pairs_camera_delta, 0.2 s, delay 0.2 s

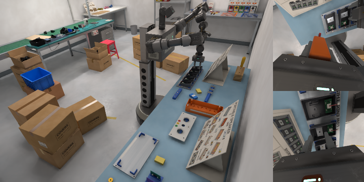R 622 -243 1750, 6 82 57, -86 -25 45, 40. L 677 -479 1809, 6 82 57, -90 29 -32, 42. Base. Camera 931, -6 -82 -57

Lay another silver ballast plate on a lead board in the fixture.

R: position x=-7 y=+40 z=-89 rotation rx=-1.3 ry=-18.4 rz=-12.4 | L: position x=-1 y=-1 z=-1 rotation rx=+0.0 ry=+0.0 rz=+0.0 grip=-10 | base forward=+0 left=+0 turn_left=+0.0
